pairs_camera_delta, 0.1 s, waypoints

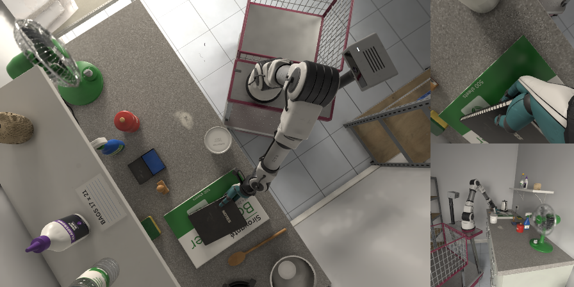R 29 249 1020, -68 71 19, 16 -10 98, 7, tips 16 36 124, 22 58 125, 5 58 125, -13 59 122. Camera 1131, 0 -8 -100

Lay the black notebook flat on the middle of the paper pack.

position x=-1 y=+2 z=+21 rotation rx=+7.5 ry=+7.9 rz=-0.5 grip=-7 thumb thumb_x=+4 thumb_y=+34 thumb_z=-17 index index_x=-2 index_y=-22 index_z=-10 middle middle_x=+0 middle_y=-11 middle_z=-5 ring ring_x=+1 ring_y=-5 ring_z=-2
